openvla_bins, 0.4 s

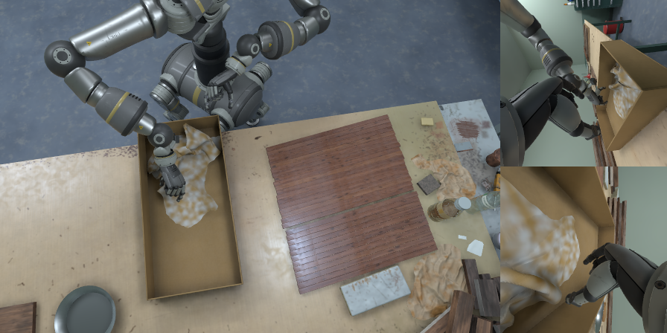R -258 81 1082, -43 65 63, 75 65 -16, 43, tips 13 1 105, 13 77 106, 5 37 63, -8 34 55, -18 33 50. L -98 -191 1054, 2 96 27, 95 -10 28, 39, tips 13 -4 104, 13 -74 105, 5 -37 62, -8 -34 55, -18 -33 50. Camera 1123, 1 -33 -95

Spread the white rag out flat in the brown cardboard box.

150 178 141 107 127 152 137 128 128 128 128 128 128 128 128 128 128 128 128 128 128 128 196 100 120 136 109 93 124 128 128 128 128 128 128 128 128 128 128 128 128 128 128 128
